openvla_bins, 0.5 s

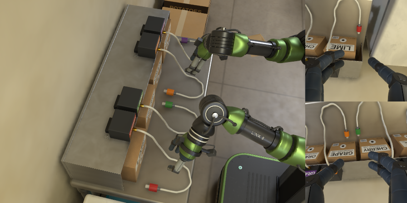R 151 -145 1253, -38 44 81, -24 80 -54, 48, tips 0 -33 146, 12 32 147, -12 32 147. L 66 180 1034, -37 44 81, -23 81 -55, 47, tips 0 33 146, 12 -31 147, -12 -31 147. Base. Camera 2000, 0 -56 -83

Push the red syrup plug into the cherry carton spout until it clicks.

131 127 128 128 128 128 97 128 128 128 128 128 128 128 128 128 131 126 127 128 128 128 97 128 128 128 128 128 128 128 128 128 135 132 131
